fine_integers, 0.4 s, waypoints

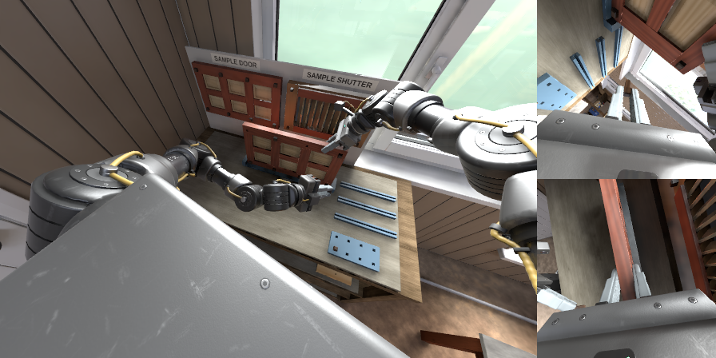R 629 137 238, -11 49 -87, 97 23 0, 22. L 492 57 185, 76 -54 -36, 50 13 86, 13. Base. Head 34 54. Camera 108 41 708, 48 33 -81, 56 -83 0
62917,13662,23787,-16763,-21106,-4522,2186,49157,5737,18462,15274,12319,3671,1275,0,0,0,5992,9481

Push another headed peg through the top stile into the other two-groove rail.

62893,13701,22990,-16848,-21049,-4439,0,51991,12818,20701,14421,10494,6737,0,9,1,-5,5839,9481
